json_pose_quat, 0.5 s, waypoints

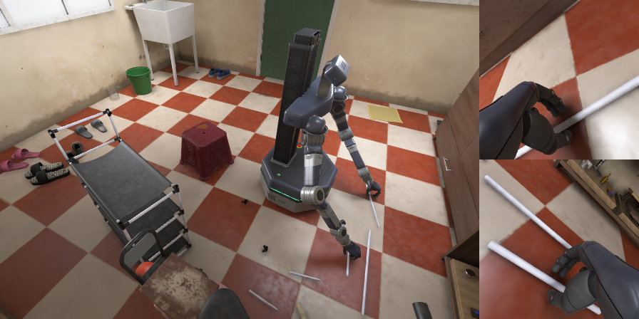R 495 -342 25, 3 0 -100, 98 18 3, 28, tips 15 25 124, 24 68 125, 7 68 125, -10 40 66, -21 39 60. L 521 216 25, 3 1 -100, -92 -39 -3, 30, tips 15 -24 124, 24 -69 126, 7 -69 125, -10 -40 66, -22 -39 59. Base. Camera 286 -1272 1392, -39 63 -67, 85 53 1
{"right": {"position": [0.495, -0.342, 0.025], "rotation": [0.011, 0.642, 0.767, 0.009], "gripper": 0.028, "thumb": [0.015, 0.025, 0.124], "index": [0.024, 0.068, 0.125], "middle": [0.007, 0.068, 0.125], "ring": [-0.010, 0.040, 0.066], "little": [-0.021, 0.039, 0.060]}, "left": {"position": [0.521, 0.216, 0.025], "rotation": [0.012, -0.833, 0.553, -0.007], "gripper": 0.030, "thumb": [0.015, -0.024, 0.124], "index": [0.024, -0.069, 0.126], "middle": [0.007, -0.069, 0.125], "ring": [-0.010, -0.040, 0.066], "little": [-0.022, -0.039, 0.059]}, "base": [0.000, 0.000, 0.000]}

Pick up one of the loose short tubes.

{"right": {"position": [0.474, -0.363, 0.083], "rotation": [0.010, 0.679, 0.734, 0.011], "middle": [0.007, 0.069, 0.125], "ring": [-0.010, 0.040, 0.065]}, "left": {"position": [0.521, 0.196, 0.117], "rotation": [-0.030, -0.828, 0.557, -0.052], "gripper": 0.032, "thumb": [0.015, -0.023, 0.124], "index": [0.024, -0.070, 0.126], "middle": [0.007, -0.070, 0.125], "little": [-0.021, -0.039, 0.059]}, "base": [0.000, 0.000, 0.001]}
